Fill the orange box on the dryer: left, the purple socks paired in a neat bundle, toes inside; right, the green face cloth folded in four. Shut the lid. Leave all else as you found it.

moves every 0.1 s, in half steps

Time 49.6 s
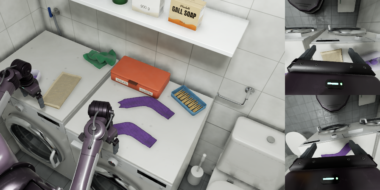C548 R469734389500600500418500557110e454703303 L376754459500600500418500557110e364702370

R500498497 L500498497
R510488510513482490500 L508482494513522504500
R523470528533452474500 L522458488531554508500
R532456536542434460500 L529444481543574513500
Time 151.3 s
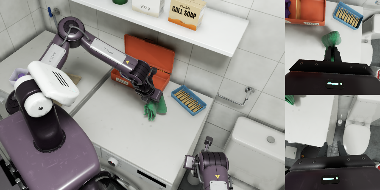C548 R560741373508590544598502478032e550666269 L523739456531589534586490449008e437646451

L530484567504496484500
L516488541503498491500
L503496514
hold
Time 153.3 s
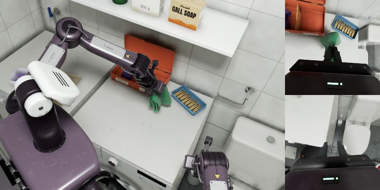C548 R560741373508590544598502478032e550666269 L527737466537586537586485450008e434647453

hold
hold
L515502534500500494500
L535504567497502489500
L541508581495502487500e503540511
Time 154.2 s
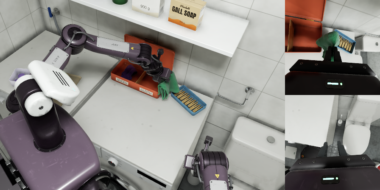C548 R560741373508590544598502478032e550666269 L540740491547581534582474449008e437657455

L537506574498502487500
L518510565498502490500
L493514554
L467518540500500500500
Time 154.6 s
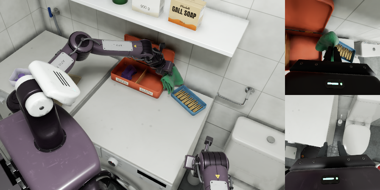C548 R561741373508590544598502478032e550666269 L545742505552579532580469448008e441664454

L448522531500500503500
L443528528502498504500
L444530527502498507500
L447534527502498507500
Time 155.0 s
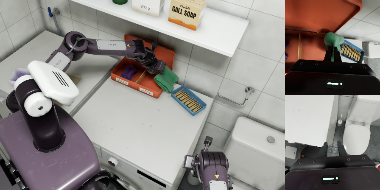C548 R560741373508590544598502478032e550666269 L533748512548581533581472449008e436665457

L448534525502498507500
L450536524503498508500e489524506
L451536522502498510500
L457540519500498508500
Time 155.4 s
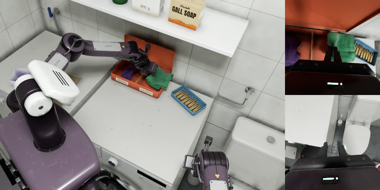C548 R560741373508590544598502478032e550666269 L523757518543583535584478450008e432669458

L461542518502498507500
L468542513503498508500
L476542510503498508500
L486540506503498506500
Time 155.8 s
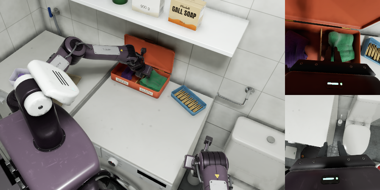C548 R560741373508590543598502478032e550666269 L516766521537585536585484450008e433673458

L490540502503498506516e518540490
L493524499e513530493
hold
hold
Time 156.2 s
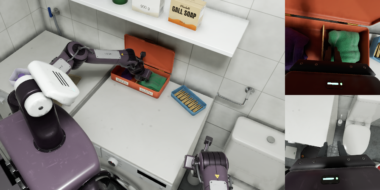C548 R560741373508590544598502478032e550666269 L515772522535586538586486451008e434678458

hold
hold
hold
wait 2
L499498499
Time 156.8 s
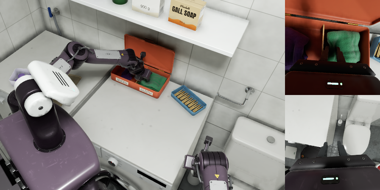C548 R560741373508590544598502478032e550666269 L515772521535586538586487451023e434678458

L497484494
L494462486
L490442482503500500500
L485434480507498498500
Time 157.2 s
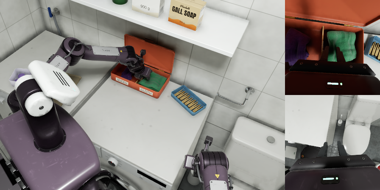C548 R560741373508590543598502478032e550666269 L515765519535585538586487451024e430673459

L478426482514496500500
L471418486523496500500
L466410489530496498500e451454505
L463410489532494498500e455456501
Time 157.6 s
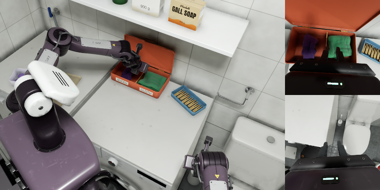C548 R560741373508590544598502478032e550666269 L509747516535578553587494452024e418663461

L470430491525494499500
L486468495513498501500
L496494499
L500500500500500500500
